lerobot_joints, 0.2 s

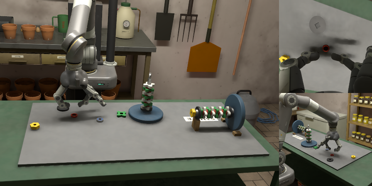R joints -3 15 -10 106 -16 69 -132, 554 -50 62, 0 0 -100, -25 97 0, 34, tips 0 -30 158, 30 125 157, 0 27 160, -30 124 157. Torso joints 620. Base. Camera 1807 -28 713, -89 19 -41, 16 98 9
{"j1.pos": -3.0, "j2.pos": 15.4, "j3.pos": -10.1, "j4.pos": 106.0, "j5.pos": -16.0, "j6.pos": 69.3, "j7.pos": -131.9, "grip.pos": 22, "thumb_x.pos": 0.0, "thumb_y.pos": -29.8, "thumb_z.pos": 158.2, "index_x.pos": 30.3, "index_y.pos": 124.7, "index_z.pos": 156.8, "middle_x.pos": 0.0, "middle_y.pos": 27.2, "middle_z.pos": 160.3, "ring_x.pos": -30.3, "ring_y.pos": 124.2, "ring_z.pos": 157.0, "t1.pos": 620.3, "forward.pos": 0.0, "left.pos": 0.0, "turn_left.pos": 0.0}

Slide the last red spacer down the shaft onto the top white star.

{"j1.pos": -3.1, "j2.pos": 15.4, "j3.pos": -10.0, "j4.pos": 106.3, "j5.pos": -15.8, "j6.pos": 68.6, "j7.pos": -131.5, "grip.pos": 22, "thumb_x.pos": 0.0, "thumb_y.pos": -29.9, "thumb_z.pos": 158.4, "index_x.pos": 30.3, "index_y.pos": 125.0, "index_z.pos": 157.3, "middle_x.pos": 0.0, "middle_y.pos": 27.5, "middle_z.pos": 160.4, "ring_x.pos": -30.3, "ring_y.pos": 124.3, "ring_z.pos": 156.9, "t1.pos": 620.3, "forward.pos": -0.2, "left.pos": 0.0, "turn_left.pos": 0.0}
